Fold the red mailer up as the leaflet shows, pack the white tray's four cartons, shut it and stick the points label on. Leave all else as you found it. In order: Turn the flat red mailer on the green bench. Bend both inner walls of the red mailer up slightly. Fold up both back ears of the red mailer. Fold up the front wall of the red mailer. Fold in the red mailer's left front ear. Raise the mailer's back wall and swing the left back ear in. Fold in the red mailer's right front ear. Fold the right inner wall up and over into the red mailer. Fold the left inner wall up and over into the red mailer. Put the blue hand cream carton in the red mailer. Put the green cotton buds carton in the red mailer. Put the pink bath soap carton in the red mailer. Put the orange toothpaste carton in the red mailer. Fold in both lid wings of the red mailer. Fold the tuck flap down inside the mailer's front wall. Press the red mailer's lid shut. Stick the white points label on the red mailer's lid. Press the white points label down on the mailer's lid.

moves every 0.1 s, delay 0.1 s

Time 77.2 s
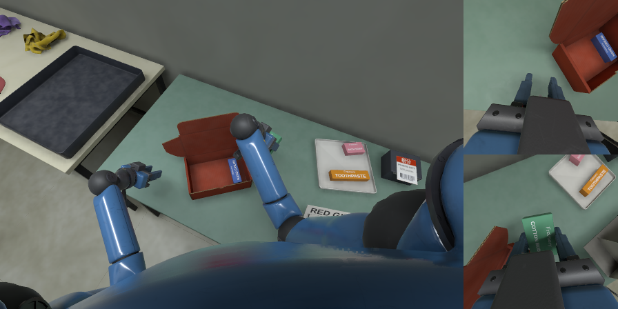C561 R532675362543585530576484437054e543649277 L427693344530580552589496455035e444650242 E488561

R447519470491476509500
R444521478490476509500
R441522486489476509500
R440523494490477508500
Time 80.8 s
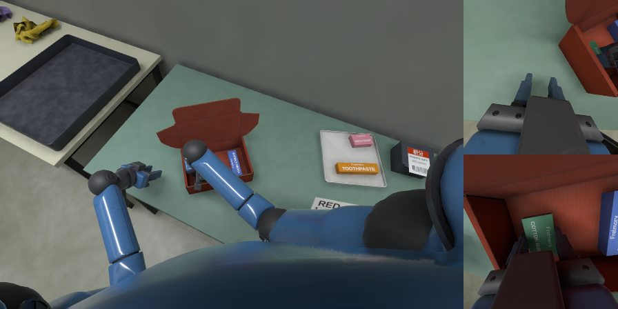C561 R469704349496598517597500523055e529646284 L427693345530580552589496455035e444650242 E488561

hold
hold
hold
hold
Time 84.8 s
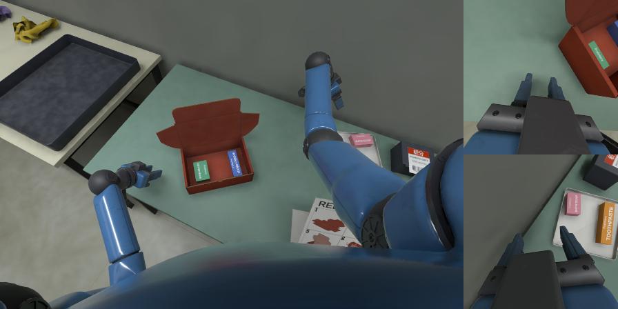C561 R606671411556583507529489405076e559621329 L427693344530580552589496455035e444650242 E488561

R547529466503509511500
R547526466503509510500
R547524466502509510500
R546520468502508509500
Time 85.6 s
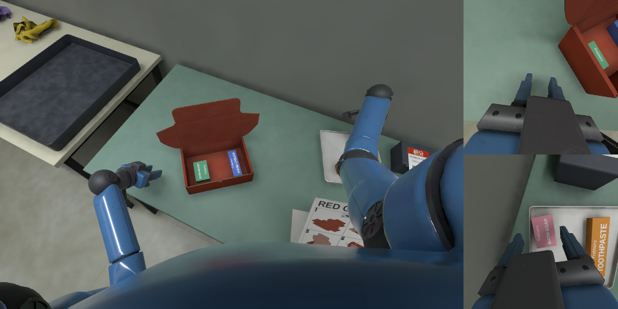C561 R641690387534594503508500400076e580626316 L427693345530580552589496455035e444650242 E488561

R500498500
hold
R500501500
R500508499
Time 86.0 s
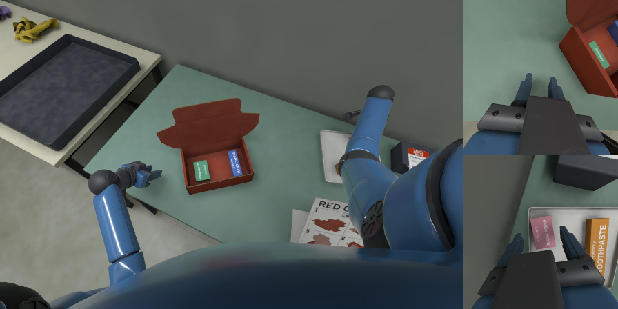C561 R641689386534594503509500400076e581626316 L427693345530580552589496455035e444650242 E488561

R500516497 L501499500
R499522497
R500523498500499500473
R500517499
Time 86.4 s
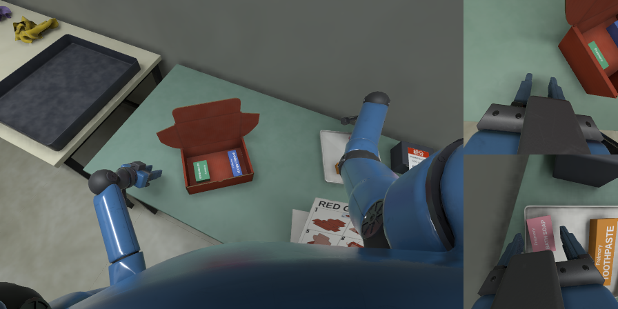C561 R641697386534594503509500400076e581626316 L427693345530580552589496455035e444650242 E488561

R500510500
R500504500
hold
hold
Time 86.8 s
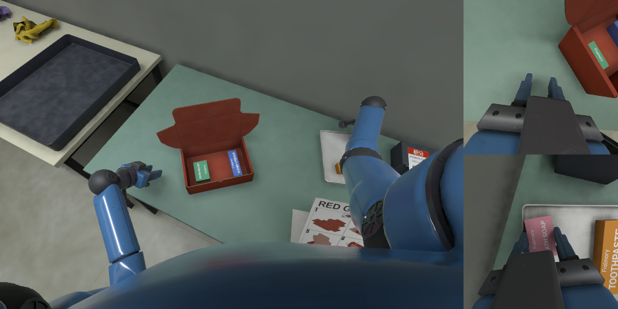C561 R641701386534594503510500400053e582625317 L427693345530580552589496455035e444650242 E488561

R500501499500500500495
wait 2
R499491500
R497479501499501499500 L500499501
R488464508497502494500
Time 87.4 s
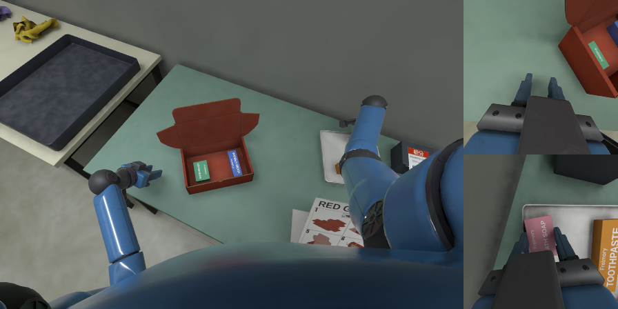C561 R641698385534594503509500400053e582626316 L427693345530580552589496455035e444650242 E488561

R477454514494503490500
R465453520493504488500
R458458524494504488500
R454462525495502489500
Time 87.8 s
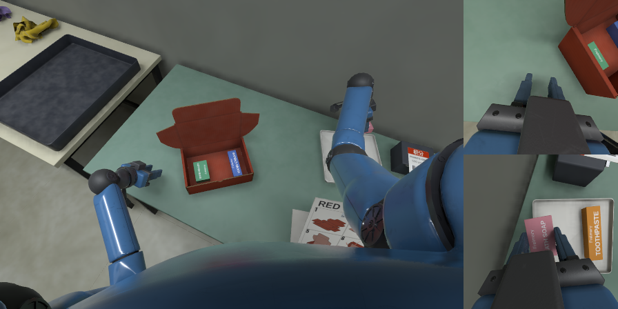C561 R629680392548588494504491401053e574626320 L427693345530580552589496455035e444650242 E488561

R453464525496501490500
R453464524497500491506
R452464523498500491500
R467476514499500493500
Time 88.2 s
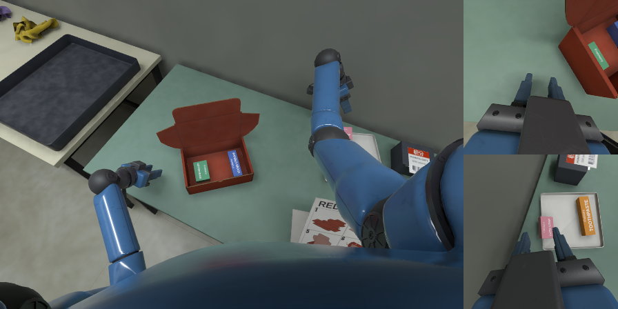C561 R609664403560579489501485401048e562620329 L427693345530580552589496455035e444650242 E488561

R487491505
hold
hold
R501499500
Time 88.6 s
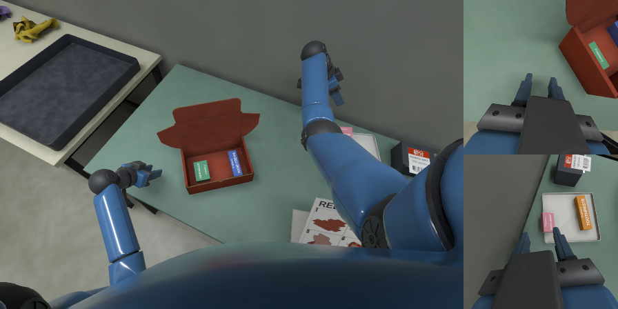C561 R603660405564576488500485401049e557617333 L427693345530580552589496455035e444650242 E488561

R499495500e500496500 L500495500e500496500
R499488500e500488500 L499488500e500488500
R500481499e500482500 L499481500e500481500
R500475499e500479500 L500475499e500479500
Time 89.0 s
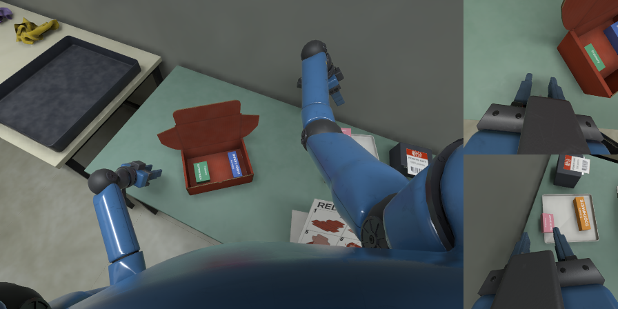C561 R603659405564576488500485401049e557618333 L427692345530580552589496455035e444652242 E488561

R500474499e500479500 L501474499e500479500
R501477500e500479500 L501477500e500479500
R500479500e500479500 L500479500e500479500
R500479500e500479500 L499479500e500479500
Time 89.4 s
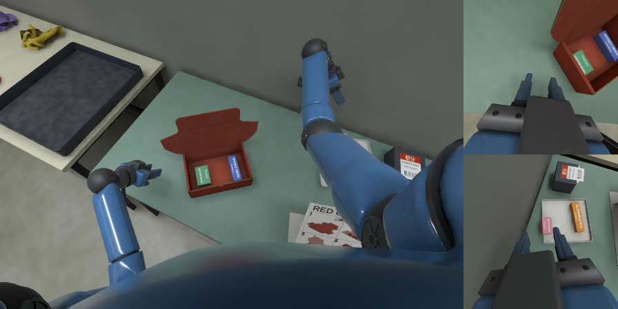C561 R603658406564576489501485401049e557618333 L427691345530580552589496455035e444652242 E488561

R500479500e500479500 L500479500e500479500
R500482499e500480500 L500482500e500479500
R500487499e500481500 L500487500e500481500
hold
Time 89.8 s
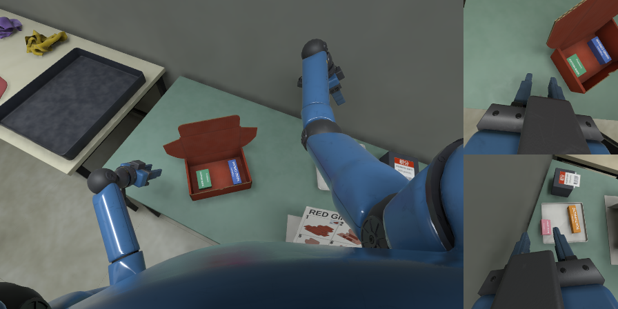C561 R603659405564576488500485401049e557618333 L427692345530580552589496455035e444652242 E488561

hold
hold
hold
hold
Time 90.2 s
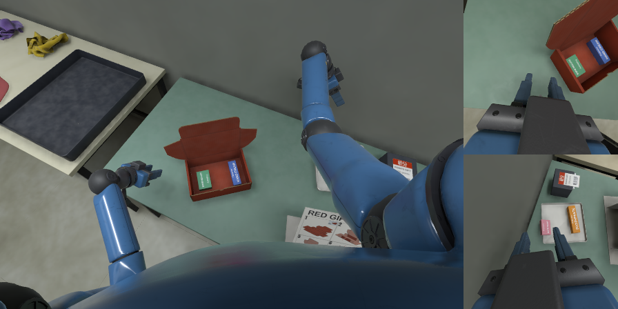C561 R603660405563576488500485401049e557617333 L427693345530580552589496455035e444650242 E488561

R502507498502500501500
R505517495505500503515
R509531491509501507500
R512543489513501509500
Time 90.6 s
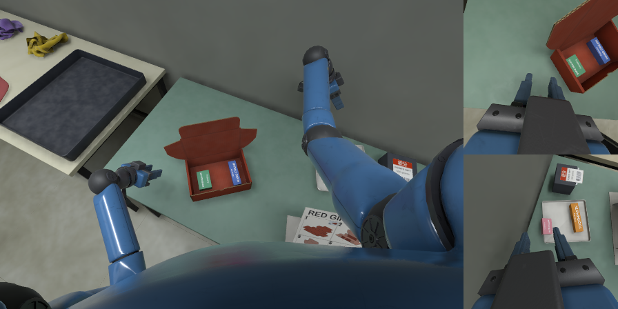C561 R604665404561579492501490401049e558620330 L427693345530580552589496455035e444650242 E488561

R515550486515500510500 L501499500
R515551484515500511500
R514551483515501512500
R513550484515501512500
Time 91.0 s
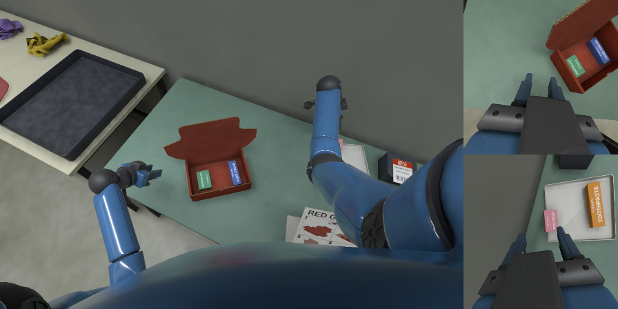C561 R610687398547588510499511401064e563632316 L427692345530580552589496455035e444650242 E488561

R513549484515501511500
R512545484514501510500
R509533487510500508500
R505520492506500505500
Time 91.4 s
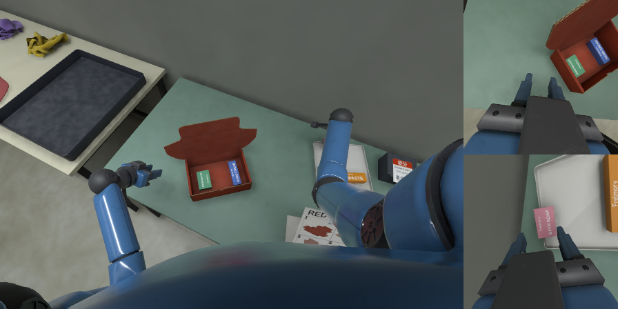C561 R616708391533590528494531405064e566639303 L427692345530580552589496455035e444650242 E488561

R502509496503500502500
hold
hold
R500499501
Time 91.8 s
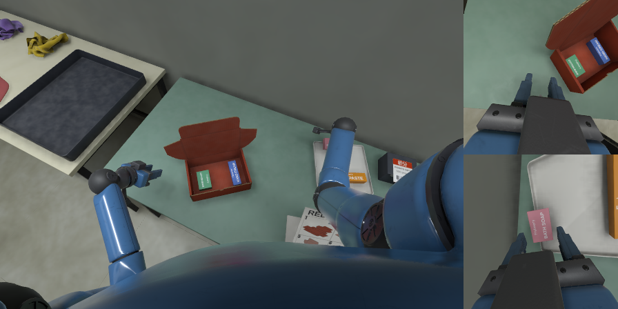C561 R617711389530590531493535407064e567641300 L427693345530580552589496455035e444650242 E488561

hold
hold
hold
R503509503
R505519506499500501500 L500499500
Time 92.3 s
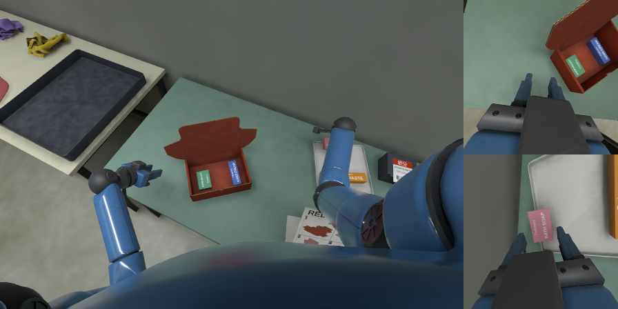C561 R617711390530590531493535407064e567641300 L427692345530580552589496455035e444650242 E488561

R507524507 L500499501
R508524508499500501485
R506519506
R504511504
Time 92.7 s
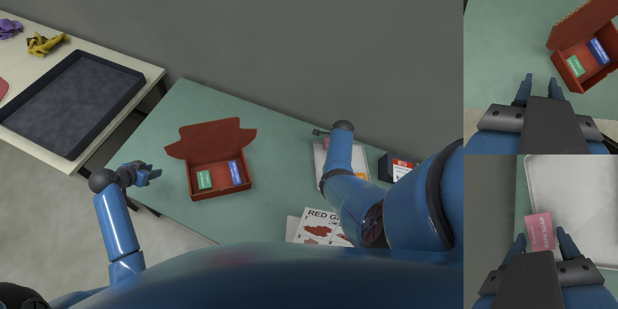C561 R619721393529591530493533406064e572635309 L427692345530580552589496455035e444650242 E488561

R501505501
hold
hold
R500500499500500500495
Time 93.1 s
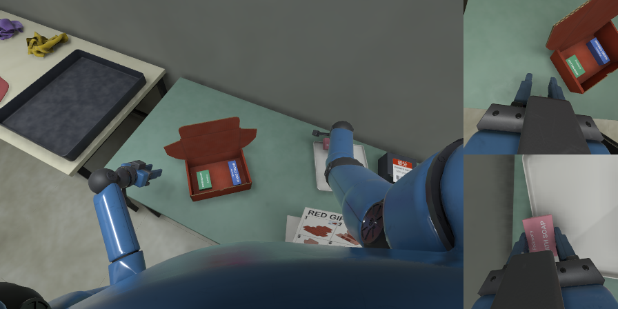C561 R620724394529591530493533406053e574631313 L427692345530580552589496455035e444650243 E488561

hold
hold
hold
R500490500500500499500
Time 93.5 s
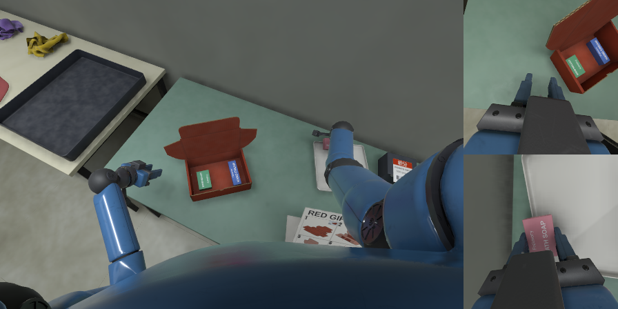C561 R620724394529591530493533406053e574632313 L427692345530580552589496455035e444650242 E488561

R499479501499499499500
R490466501496493497500
R480457500493486495500
R466458499490482495500
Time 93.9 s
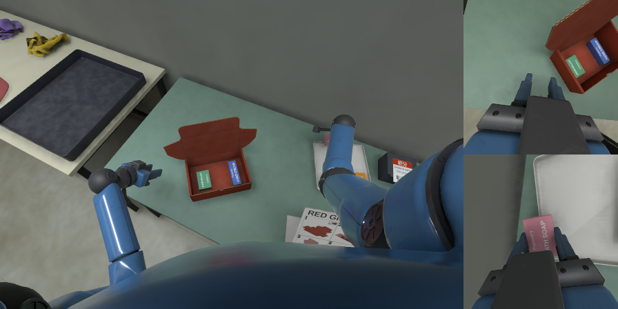C561 R617713394529591528501529404053e570636308 L427692345530580552589496455035e443650242 E488561

R453463499488481495500
R445469497488481495500
R442474495488481496500
R441476492488482497500
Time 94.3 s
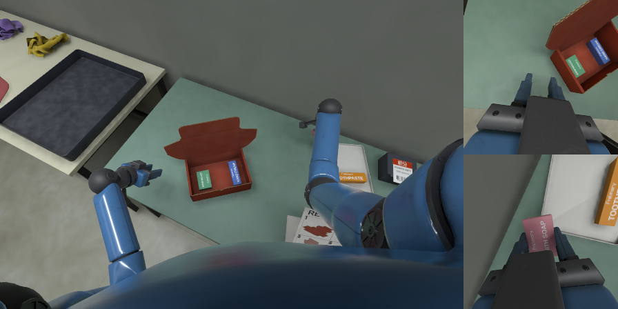C561 R597698393529593521530512405053e562640303 L427692345530580552589496455035e444650242 E488561

R441476489488482497500
R442478485489482497500
R442480482489481498500
R442483478490480500500
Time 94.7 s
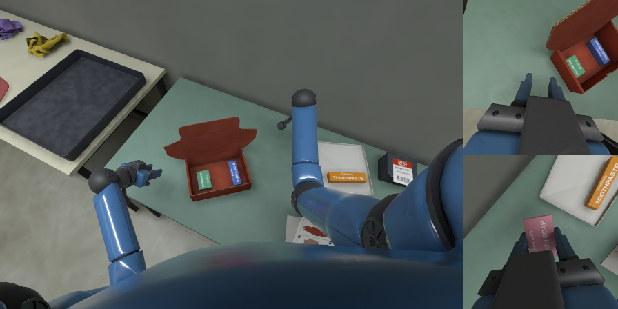C561 R571688387529595513554495416053e553642300 L427692345530580552589496455035e444650242 E488561

R442488475492479501500
R443494471494478502500
R444499468495478503500
R445505467497477503500
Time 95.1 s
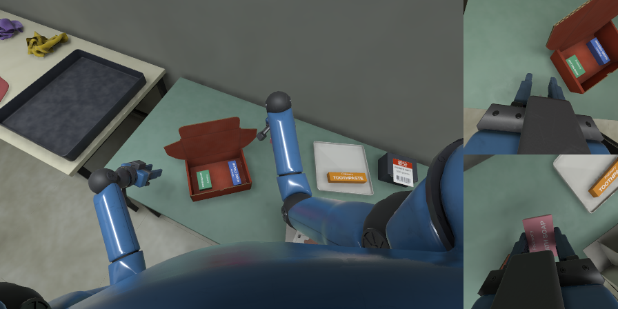C561 R547684375524596512578488439053e546645293 L427692345530580552589496455035e444650242 E488561

R446510468500476504500
R445515471501475505500
R444519474502475505500
R443523479502475505500
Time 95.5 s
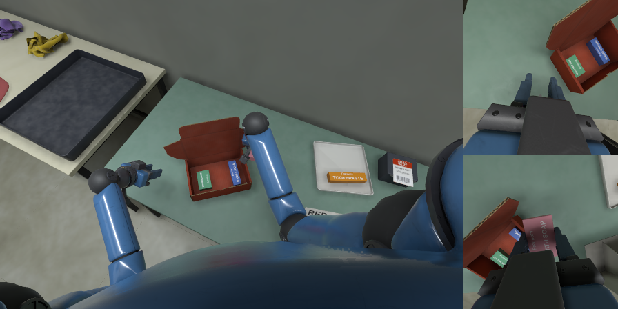C561 R523688362513597519595493470053e544649280 L427692345530580552589496455035e444650243 E488561

R442524484502475505500
R443525488502476503500
R444525490502477503500
R455520492502481502500
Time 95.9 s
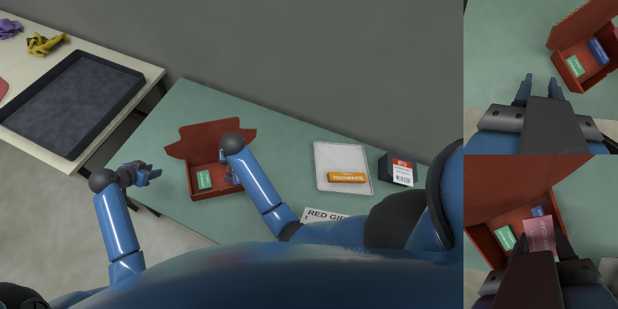C561 R498699355501597524600498506053e543649275 L427692345530580552589496455035e444650242 E488561

R469513494502487501500
R483506497501493501500
hold
hold
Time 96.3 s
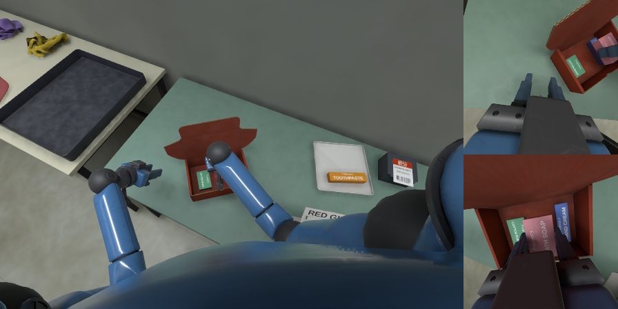C561 R487704353495597526597499523053e540649276 L427692345530580552589496455035e444650242 E488561

hold
R501510500 L500499500
R501522499500500501500
R501532499
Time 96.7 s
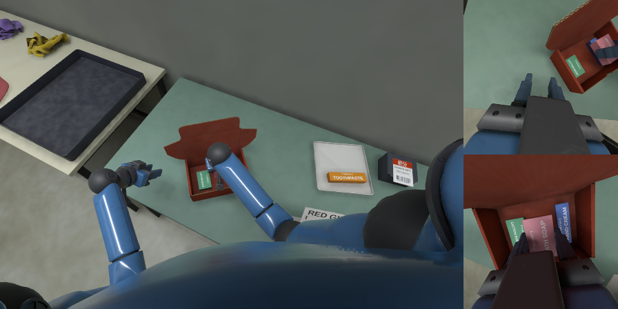C561 R487707353495597525597499523053e540649276 L427692345530580552589496455035e444650242 E488561

R500538500
R500537500
R500530500
R500520500
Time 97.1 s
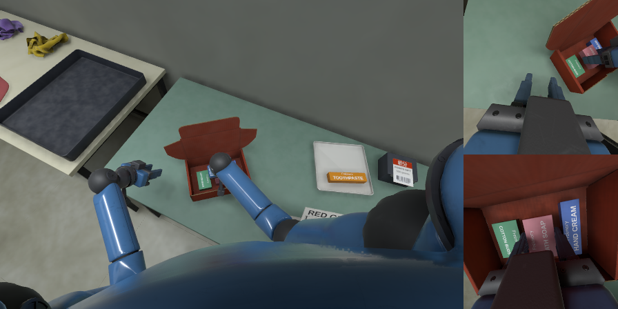C561 R487723353494597525597500523053e539649277 L427692345530580552589496455035e444650242 E488561

R500510500500500500510
R500503499500500500509
hold
R500501500 L500500501
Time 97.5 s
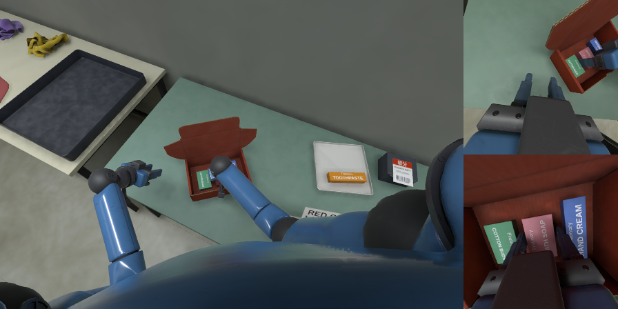C561 R487727353494597525597500523063e538648278 L427692345530580552589496455035e444650243 E488561

hold
hold
hold
hold
hold
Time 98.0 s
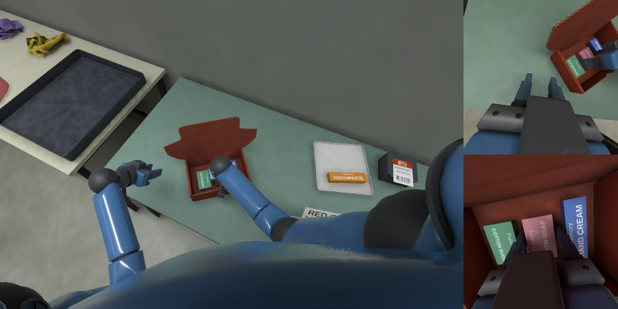C561 R487727353494597525597500523062e538648278 L427692345530580552589496455035e444650243 E488561

R500489500
R500475500 L500499500
R500458500
R504445500499499500500
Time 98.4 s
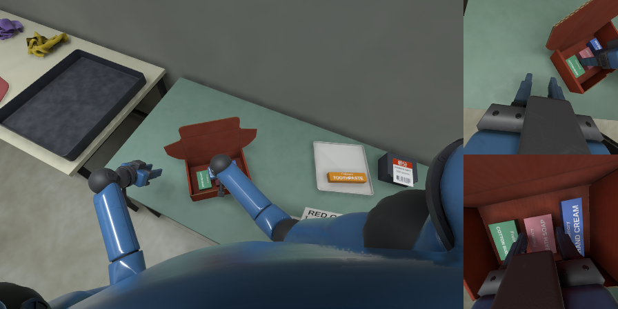C561 R487722353494597525597500523062e539649277 L427692345530580552589496455035e444650242 E488561

R519446501499495501500
R536455503499490502500
R552468503500489501500
R561478503501491500500
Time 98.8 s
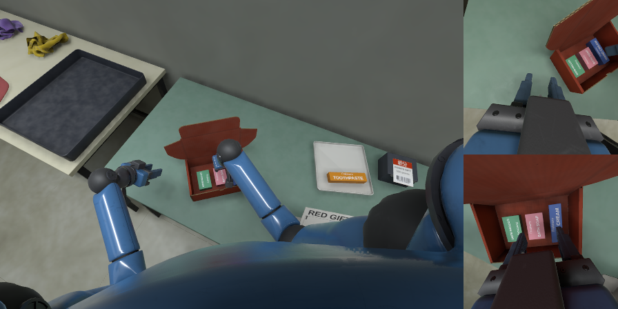C561 R495700354490597524595502530062e544650273 L427692345530580552589496455035e444650243 E488561

R565485502501492499500
R566487500502492498500
R566488498502493498500 L500500500
R567489497503494497500
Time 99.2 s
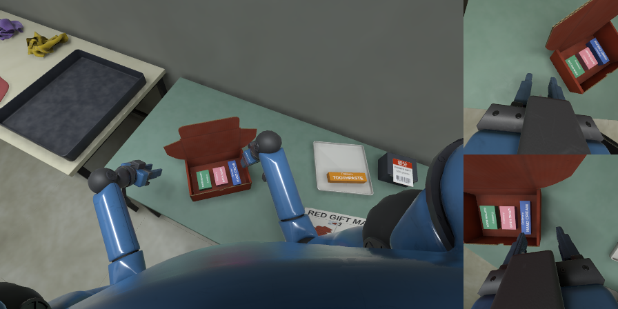C561 R522692355487596524590501543062e550650264 L427692345530580552589496455035e443650243 E488561

R567490495503494497500
R567490494504494497500
R567491492504494496500
R567492490504494496500
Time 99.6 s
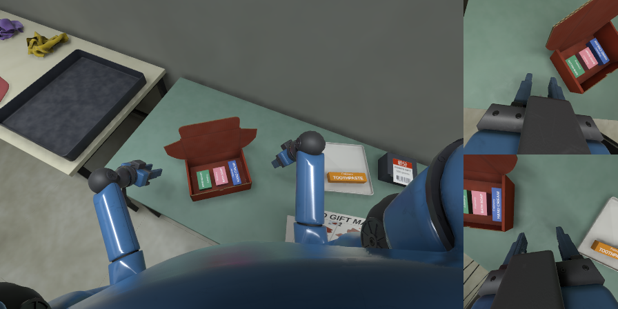C561 R551687353487595528586496551062e550650259 L427692345530580552589496455035e444650243 E488561

R567492489504493496500
R567492487505493497500
R566493486505493497500
R566494485504493497500
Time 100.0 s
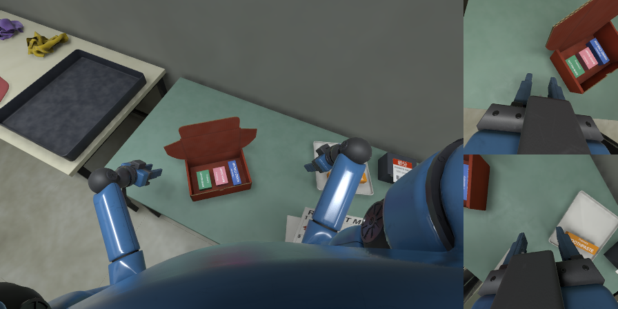C561 R580683348488593534580489559062e550650262 L427692345530580552589496455035e444650243 E488561

R566495484504492498500
R566496483504491498500
R565497483503491498500
R565499483503490499500
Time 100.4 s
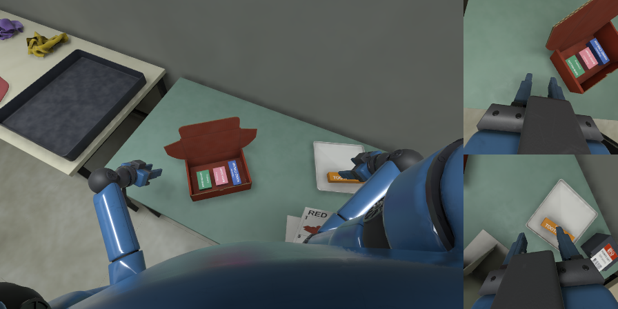C561 R608680341486591538572483567062e558650269 L427692345530580552589496455035e444650243 E488561

R565503485502487499500
R563508489501484499500
R551520501497480497500
R536532514494476495500
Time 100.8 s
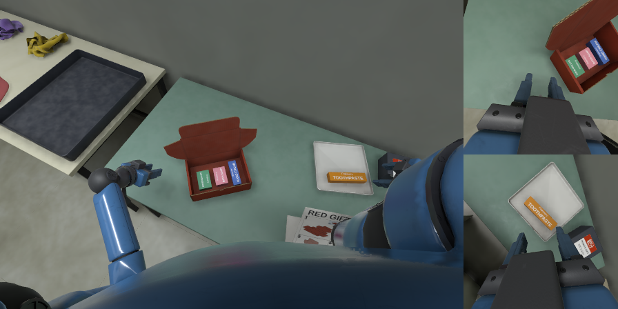C561 R636682335479590538557479580062e579645277 L427692345530580552589496455035e444650243 E488561

R509540526491476494500
R484544532489478493500
R466545530488480492500
R459541523489483492500
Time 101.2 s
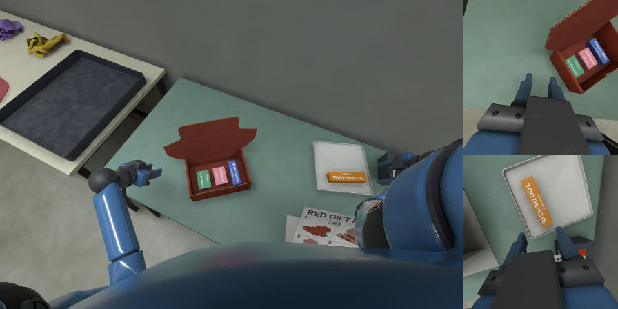C561 R641698345475595519525487596062e589637289 L427692345530580552589496455035e443650243 E488561

R465531515491487494500
R476520508494491496500
R488510503
hold
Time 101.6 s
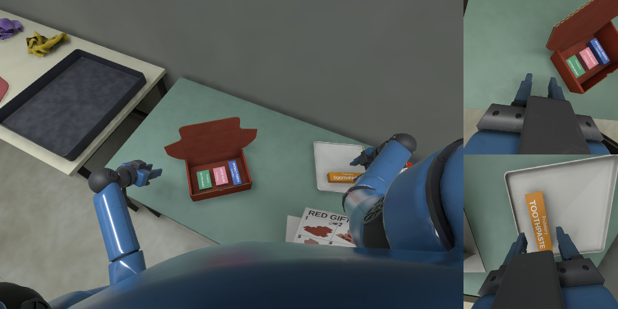C561 R628712352482598501503500600062e584637296 L427692345530580552589496455035e444650242 E488561

R500500500500500500500
hold
R499500500
R499508500
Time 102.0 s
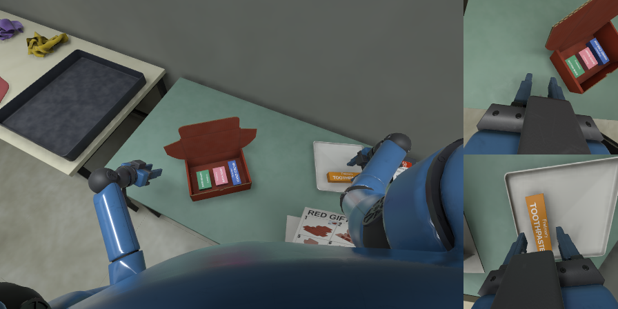C561 R626713352483598500502500600062e582638296 L427692345530580552589496455035e443650243 E488561

R499517499 L500499501
R500522499
R500524500500500499473
R500519500
